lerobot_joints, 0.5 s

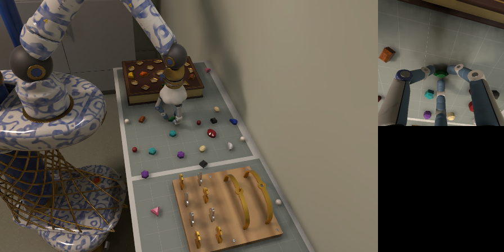R joints -39 35 -38 114 33 42 -21, 475 61 18, 0 0 -100, 100 3 0, 29, tips 0 -23 146, 20 11 146, -20 11 146. Torso joints 521. Base. Camera 545 -653 711, -1 70 -72, 99 8 7
{"j1.pos": -39.0, "j2.pos": 35.1, "j3.pos": -38.3, "j4.pos": 113.9, "j5.pos": 32.6, "j6.pos": 42.1, "j7.pos": -21.1, "grip.pos": 21, "thumb_x.pos": 0.0, "thumb_y.pos": -22.5, "thumb_z.pos": 146.2, "index_x.pos": 19.6, "index_y.pos": 11.4, "index_z.pos": 146.3, "middle_x.pos": -19.6, "middle_y.pos": 11.3, "middle_z.pos": 146.4, "t1.pos": 520.6, "forward.pos": 0.0, "left.pos": 0.0, "turn_left.pos": 0.0}

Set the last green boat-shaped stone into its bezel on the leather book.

{"j1.pos": -40.1, "j2.pos": 35.8, "j3.pos": -39.7, "j4.pos": 114.1, "j5.pos": 34.3, "j6.pos": 42.2, "j7.pos": -22.6, "grip.pos": 10, "thumb_x.pos": 0.0, "thumb_y.pos": -14.7, "thumb_z.pos": 146.2, "index_x.pos": 12.2, "index_y.pos": 7.7, "index_z.pos": 146.4, "middle_x.pos": -12.3, "middle_y.pos": 7.5, "middle_z.pos": 146.4, "t1.pos": 520.6, "forward.pos": 0.0, "left.pos": 0.1, "turn_left.pos": 0.0}
